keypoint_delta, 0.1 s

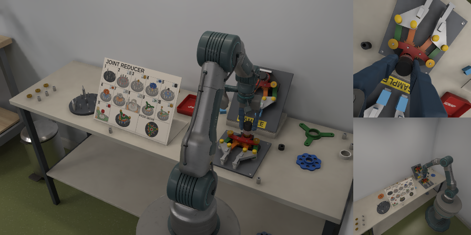R 232 963 1245, 0 100 1, -95 0 31, 34. Base. Camera 1911, -3 59 81, 100 5 0

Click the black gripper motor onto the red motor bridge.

R500505500494499501505500498
